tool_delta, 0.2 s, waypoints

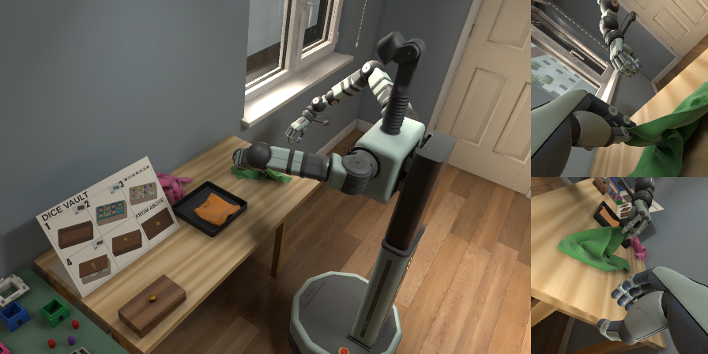R 220 1101 1680, -15 98 -12, -81 -19 -55, 31, tips 13 17 104, 18 61 105, 3 61 105, -10 61 102. L 57 1092 1493, 17 91 39, -36 42 -83, 0, tips 10 -36 105, 21 -40 105, 2 -43 106, -8 -36 47. Base. Camera 1194, 5 62 79, 100 -8 0

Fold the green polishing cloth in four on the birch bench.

R500500500500500500499t500500500i500500500m500501500r500500500 L501493479496496491500t504483494i496506497m502510495r500501501
